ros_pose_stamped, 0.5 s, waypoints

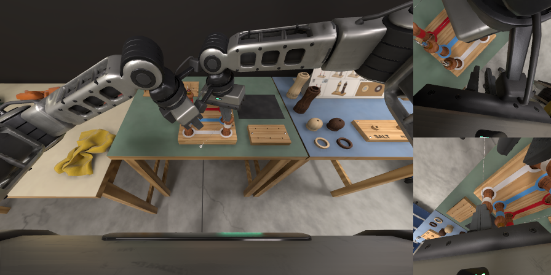R 432 -68 151, 6 -24 -97, 47 86 -19, 0. L 379 29 183, 21 -35 -91, -85 -52 0, 14. Base. Head 0 55. Camera 112 0 488, 57 0 -82, 0 -100 0
right_pose: {position: {x: 0.4325, y: -0.0681, z: 0.1505}, orientation: {x: 0.238, y: 0.963, z: -0.112, w: 0.061}}
right_gripper: {position: 0.0000}
left_pose: {position: {x: 0.3789, y: 0.0285, z: 0.1832}, orientation: {x: 0.854, y: -0.478, z: 0.180, w: 0.103}}
left_gripper: {position: 0.0138}
base: {forward: 0.0000, left: 0.0000, turn_left: 0.000}
head: {pan: 0.000, tilt: 0.959}

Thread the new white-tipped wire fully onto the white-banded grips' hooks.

right_pose: {position: {x: 0.4366, y: -0.0654, z: 0.1493}, orientation: {x: 0.371, y: 0.919, z: -0.117, w: 0.064}}
left_pose: {position: {x: 0.3788, y: 0.0285, z: 0.1837}, orientation: {x: 0.854, y: -0.478, z: 0.180, w: 0.103}}
base: {forward: 0.0001, left: 0.0000, turn_left: 0.000}
